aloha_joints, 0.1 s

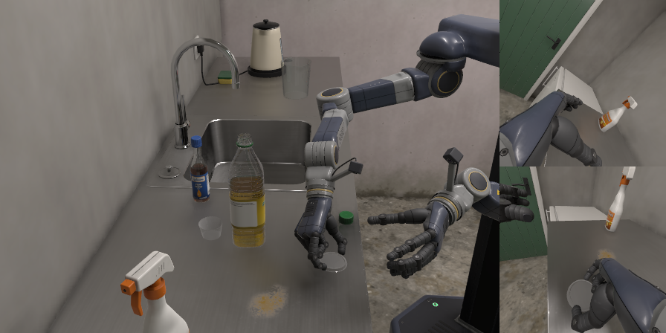R joints 25 78 -84 60 86 -43 30, 670 -35 29, -8 49 -87, 98 17 0, 35, tips 15 12 114, 15 80 115, 6 45 63, -10 42 57, -22 41 51. L joints 22 45 -54 92 -19 -57 135, 685 96 168, 82 -54 -18, -55 -84 1, 96, tips 15 12 123, 21 -106 124, 4 -106 125, -13 -107 122, -28 -104 102. Torso joints 557. Camera 1326 552 729, -53 -70 -47, -79 62 -4
[0.387, 0.787, -0.951, 1.614, -0.340, -0.994, 2.365, 1.00, 0.015, 0.012, 0.123, 0.021, -0.106, 0.124, 0.004, -0.106, 0.125, -0.013, -0.107, 0.122, -0.028, -0.104, 0.102, 0.443, 1.363, -1.467, 1.047, 1.508, -0.758, 0.523, 0.37, 0.015, 0.012, 0.114, 0.015, 0.080, 0.115, 0.006, 0.045, 0.063, -0.010, 0.042, 0.057, -0.022, 0.041, 0.051, 0.557]

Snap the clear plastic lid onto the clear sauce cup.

[0.272, 0.818, -0.959, 1.562, -0.355, -0.998, 2.409, 1.00, 0.015, 0.012, 0.123, 0.022, -0.106, 0.125, 0.004, -0.106, 0.125, -0.012, -0.106, 0.122, -0.028, -0.104, 0.103, 0.591, 1.395, -1.538, 1.221, 1.412, -0.724, 0.740, 0.21, 0.016, 0.019, 0.114, 0.016, 0.074, 0.113, 0.006, 0.045, 0.063, -0.011, 0.042, 0.056, -0.022, 0.042, 0.050, 0.556]
